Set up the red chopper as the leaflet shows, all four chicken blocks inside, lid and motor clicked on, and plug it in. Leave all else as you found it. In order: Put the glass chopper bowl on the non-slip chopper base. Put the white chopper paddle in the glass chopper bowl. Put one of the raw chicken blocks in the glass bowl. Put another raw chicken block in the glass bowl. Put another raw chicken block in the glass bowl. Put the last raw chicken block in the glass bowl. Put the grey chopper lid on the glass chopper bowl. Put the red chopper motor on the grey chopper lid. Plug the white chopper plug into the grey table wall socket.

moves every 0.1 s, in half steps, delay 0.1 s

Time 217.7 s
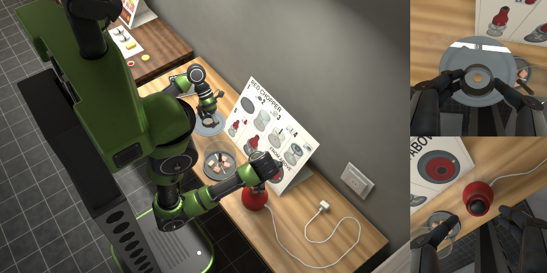C555 R537811416500600500508500400071t500455646i512544647m488544647e462784372 L492814489500600500559500419049t500532644i512466646m488466646e409785466

L535482397
L542482376502500501500
L545490365502500501500
L541502368
L534514380
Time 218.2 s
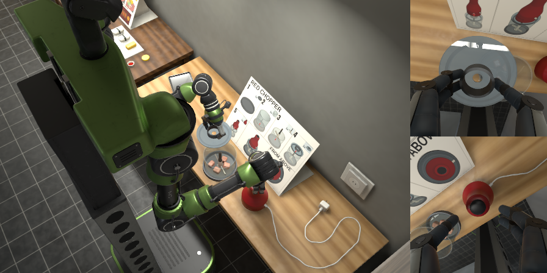C555 R537811416500600500508500400071t500455646i512544647m488544647e462784372 L500812469499600502559502419049t500532644i512466646m488466646e411784466

L523526411501500498500
L514536444
L505542472
L501546488
L498544496
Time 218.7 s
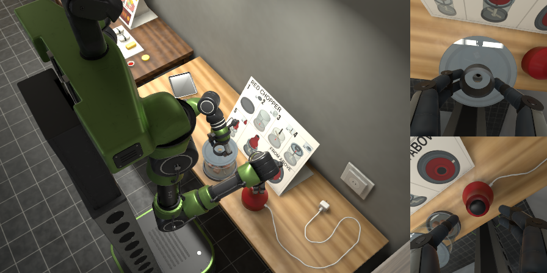C555 R537811416500600500508500400071t500455646i512544647m488544647e462784372 L504818454499600503559503419049t500532644i512466646m488466646e411784466

L497542501
L497538501
L498534499t500468488i500530491m500530491
L498534499t500467487i500529492m500529492
L498530499
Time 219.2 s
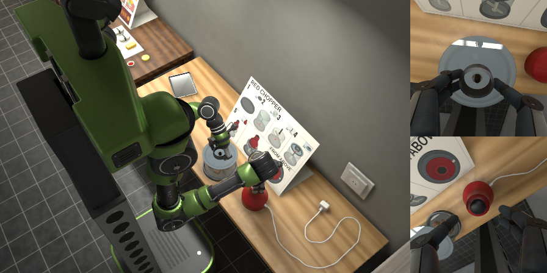C555 R537811416500600500508500400071t500455646i512544647m488544647e462784372 L504822454500600502559502419049t500531644i512465646m488465646e410784466

L497522501
L497512501
L497500501
L496492499
L496490499
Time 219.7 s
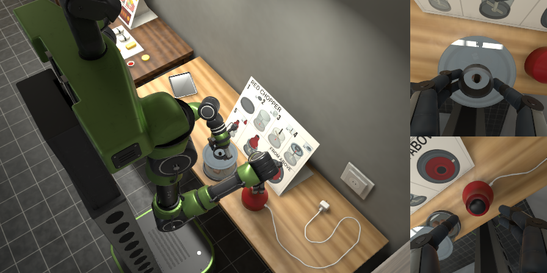C555 R537811416500600500508500400071t500455646i512544647m488544647e462784372 L504822454499600503559503419048t500530643i512465646m488464646e410785466

hold
hold
hold
hold
hold
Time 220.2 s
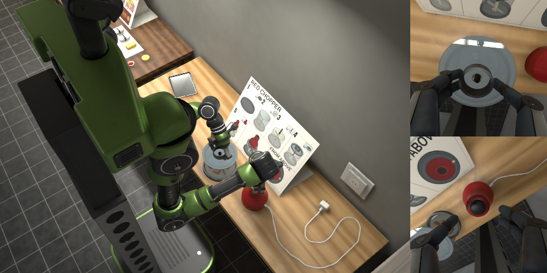C555 R537811416500600500508500400071t500455646i512544647m488544647e462784372 L504822454499600503559503419049t500530643i512465646m488465646e410785466

R502514504 L500500500
R505528506 L500506500t500475492i500523495m500523495
R505548506 Lt500491498i500508499m500508499
R503562502 L498502499t500501500i500499500m500499500
R500570500 Lt500502500i500498500m500498500
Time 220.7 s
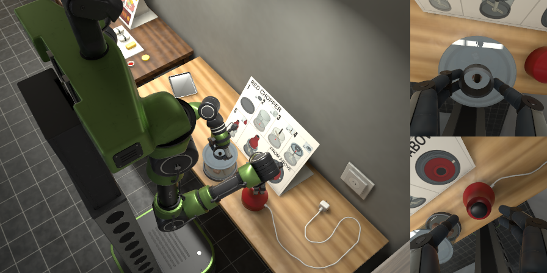C555 R538816417500600500508500400071t500455646i512544647m488544647e461784372 L504822454499600503559503419050t500531644i512464646m488464646e410784466

R498570499t500504500i500496500m500496500 L498498499t500503500i500497500m500497500
R498560499t500505500i500495500m500495500 L497482501t500503500i500496500m500496500
R498546499i500495500m500495500 L496464502t500511501i500493500m500492500
R498528499t500505500i500495500m500495500 L490448510500496500500i500495500m500495500
Rt500505500i500495500m500495500 L480444522500490500500t500507501i500498500m500498500
